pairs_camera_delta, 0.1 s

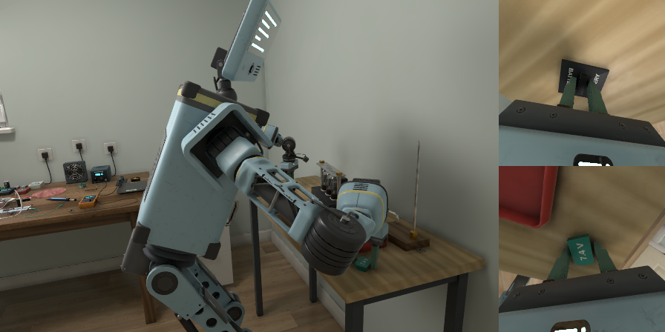R 324 270 910, 6 97 23, 76 11 -64, 45. L 210 93 1660, 6 97 23, -54 23 -81, 22. Base. Camera 506, -6 -97 -23

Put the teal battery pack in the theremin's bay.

R: position x=+0 y=+0 z=+0 grip=-45 | L: position x=+0 y=+0 z=+0 grip=-22 | base forward=+0 left=+0 turn_left=+0.0
